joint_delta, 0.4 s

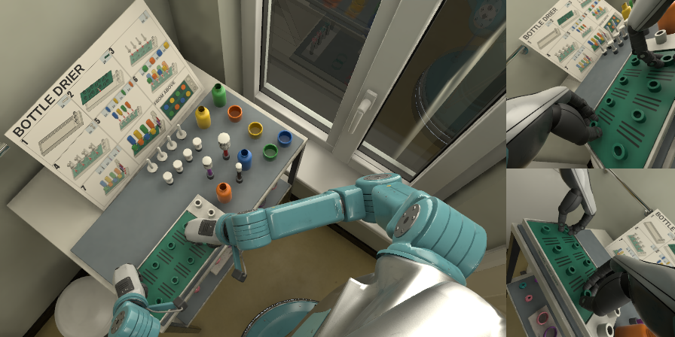R joints 16 29 -43 119 7 -73 35, 411 -120 31, 1 0 -100, 96 27 1, 10, tips 15 34 124, 21 59 125, 4 58 125. L joints 65 27 -94 99 25 -58 66, 480 41 31, 0 0 -100, -91 40 0, 10, tips 15 -34 125, 21 -59 125, 4 -59 125. Torso joints 317. Base. Camera 216 -3 1035, 18 -31 -93, -85 -53 1

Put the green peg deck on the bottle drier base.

R498498500499495499504506t500497500i500504500m500503500 L500501499498501506495506t500503500i500497500m500497500
